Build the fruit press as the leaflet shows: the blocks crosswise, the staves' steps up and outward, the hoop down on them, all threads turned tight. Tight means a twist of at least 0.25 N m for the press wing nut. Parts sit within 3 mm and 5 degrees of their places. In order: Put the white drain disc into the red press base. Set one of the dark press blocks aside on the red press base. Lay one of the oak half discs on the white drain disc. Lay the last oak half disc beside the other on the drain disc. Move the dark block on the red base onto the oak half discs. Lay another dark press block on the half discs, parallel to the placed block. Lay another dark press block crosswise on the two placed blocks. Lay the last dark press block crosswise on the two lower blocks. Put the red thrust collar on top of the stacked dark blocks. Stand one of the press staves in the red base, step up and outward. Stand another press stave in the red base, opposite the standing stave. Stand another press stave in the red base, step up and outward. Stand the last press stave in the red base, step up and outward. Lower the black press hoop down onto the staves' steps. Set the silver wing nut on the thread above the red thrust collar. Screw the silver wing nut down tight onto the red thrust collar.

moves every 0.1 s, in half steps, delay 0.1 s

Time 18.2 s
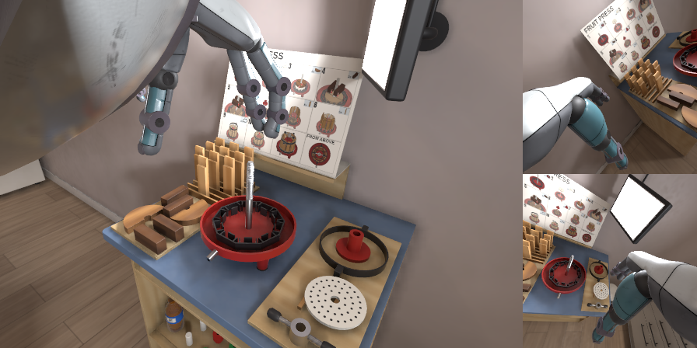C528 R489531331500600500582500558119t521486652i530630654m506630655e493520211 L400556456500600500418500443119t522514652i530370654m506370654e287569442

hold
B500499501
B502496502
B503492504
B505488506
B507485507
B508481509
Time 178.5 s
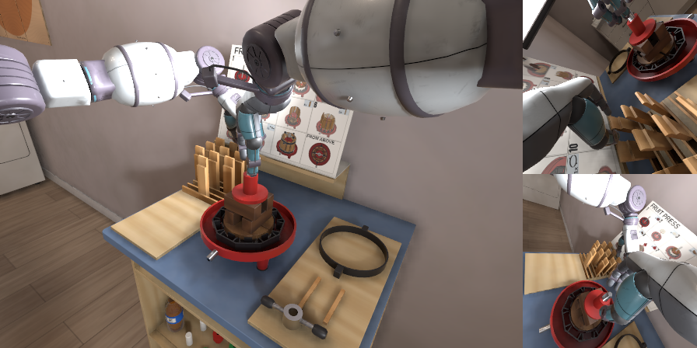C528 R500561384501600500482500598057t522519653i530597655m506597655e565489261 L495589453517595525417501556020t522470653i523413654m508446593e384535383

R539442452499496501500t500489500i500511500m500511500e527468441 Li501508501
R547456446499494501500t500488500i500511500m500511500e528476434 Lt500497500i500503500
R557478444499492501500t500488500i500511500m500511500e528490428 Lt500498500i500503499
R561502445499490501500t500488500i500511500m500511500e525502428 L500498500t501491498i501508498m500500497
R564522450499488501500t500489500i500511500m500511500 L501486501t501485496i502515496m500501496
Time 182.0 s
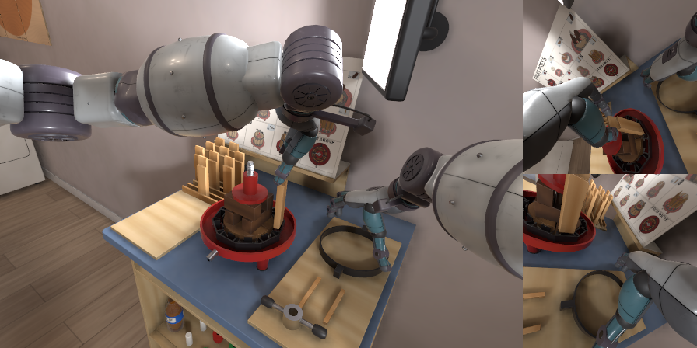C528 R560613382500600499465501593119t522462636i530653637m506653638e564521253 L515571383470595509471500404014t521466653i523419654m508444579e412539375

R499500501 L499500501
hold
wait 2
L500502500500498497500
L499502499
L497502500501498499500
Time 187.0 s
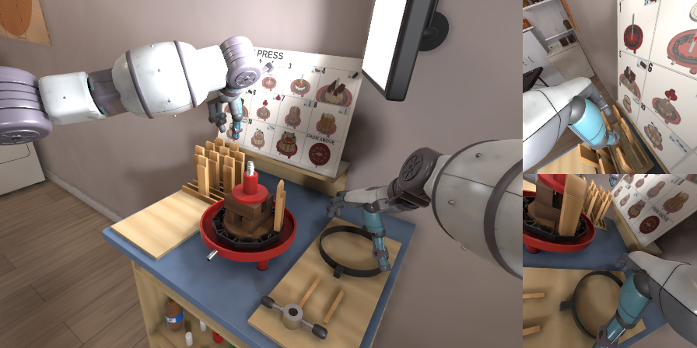C528 R559613382500600499465501593119t522462636i530653637m506653638e564521253 L475579462515596522578503437022t521472653i522413655m509446592e388543379

L471526549504484493500
L483520528503492497500
L495508512
hold
hold
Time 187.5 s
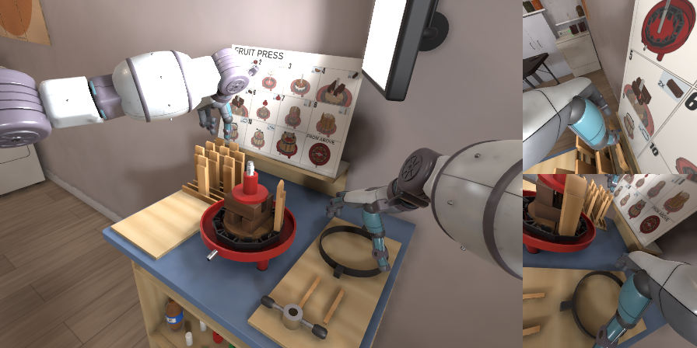C528 R559613382500600499465501593119t522462636i530653637m506653638e564521253 L471584470516596525582500443022t521472653i522413655m509446592e388543379

hold
hold
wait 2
L503500500
hold
hold
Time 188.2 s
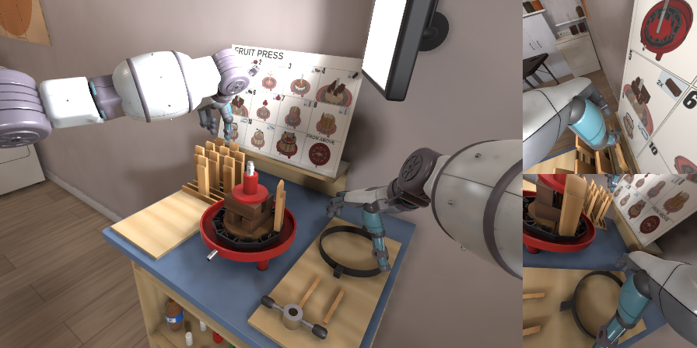C528 R559613382500600499465501593119t522462636i530653637m506653638e564521253 L471584469516595525582501443022t521472653i522413655m509446592e388543379

hold
L499510499
L497522500
L499528501
L499524501t500499500i500501500
L500514500t500495500i500504500
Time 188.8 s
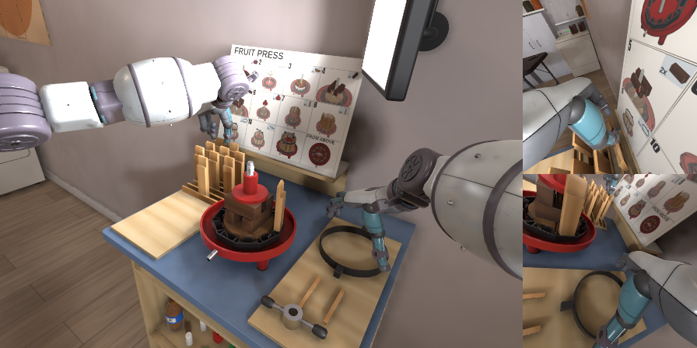C528 R559613382500600499465501593119t522462636i530653637m506653638e564521253 L471589470516595525582501443022t521472653i522413655m509446592e388545377

Lt500492500
Lt500496500i500504500
Lt500497500i501504500
hold
Lt501492498i501509498m500500497
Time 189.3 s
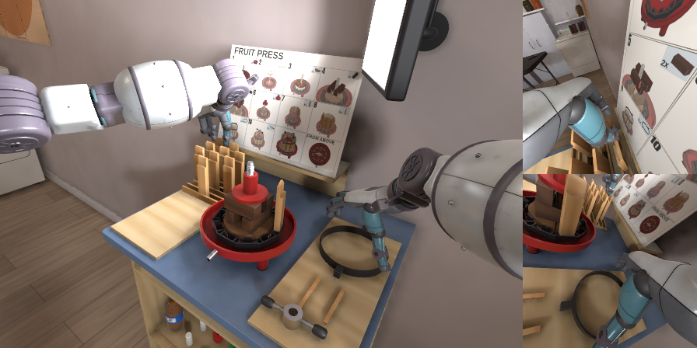C528 R559613382500600499465501593119t522462636i530653637m506653638e564521253 L471589469516595525582501443015t521467653i523417655m509446592e388545377

Lt502485496i502514496m500501496
L500498500t502484495i502515495
L500484500t501483496i502516496m500500496
L497466500m500500496
L494436500500508500500m500500496e477476517
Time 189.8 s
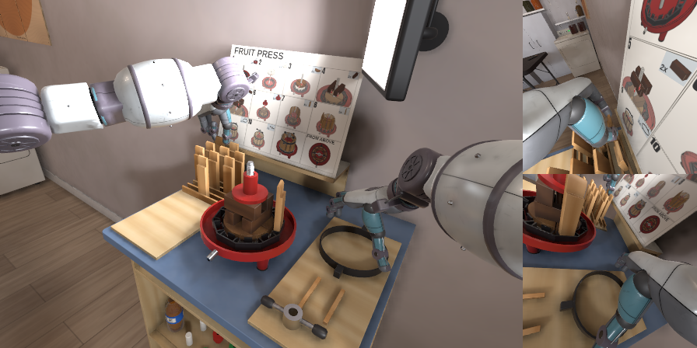C528 R559613382500600499465501593119t522462636i530653637m506653638e564521253 L471584470517595525582501443012t521464653i523418655m509446586e388544378

L487410499500518500500t502484496m500500496e459466522
L482388499500526500500e447460522
L480376498499532499500i503517495m500500496e442456522
L478378494499536499500e437456521
L481382488499542499500e434456519
